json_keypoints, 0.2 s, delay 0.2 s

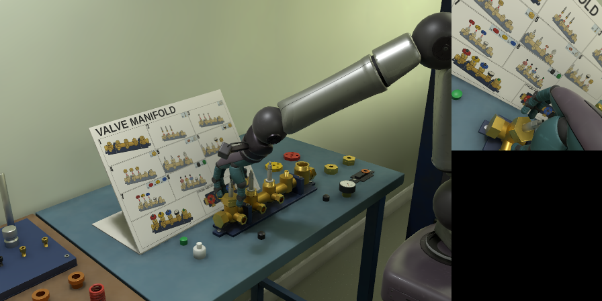R 503 229 85, 0 -1 -100, 99 -10 0, 47, tips 15 16 125, 23 77 126, 6 78 125, -10 40 66, -22 39 60. Base. Camera -217 966 632, 65 -65 -38, -71 -70 -1
{"arm": {"points": [503.0, 229.3, 205.0, 470.1, 232.1, 84.9, 536.6, 225.1, 85.1], "thumb": [15.5, 15.7, 124.7], "index": [23.4, 77.3, 125.6], "middle": [6.1, 77.9, 125.3], "ring": [-9.8, 40.1, 66.0], "little": [-21.5, 38.7, 59.6]}, "base": [0.0, 0.0, 0.000]}

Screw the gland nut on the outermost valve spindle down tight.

{"arm": {"points": [502.6, 229.3, 204.5, 473.8, 231.7, 84.4, 532.4, 226.3, 84.6], "thumb": [15.4, 20.2, 124.7], "index": [23.4, 72.8, 125.6], "middle": [6.1, 73.3, 125.3], "ring": [-9.9, 40.0, 65.9], "little": [-21.3, 38.6, 59.7]}, "base": [0.0, 0.1, 0.000]}
